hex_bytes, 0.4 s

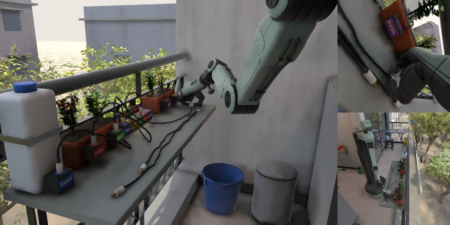R 118 361 1340, 10 88 46, -96 -3 28, 9, tips 22 36 129, 23 77 131, 7 52 90, -13 48 80. Base. Camera 371, 0 28 96, 100 0 0

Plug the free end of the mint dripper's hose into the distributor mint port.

8157EE85377A809703EC7800800800800800800800800800800800800800800800
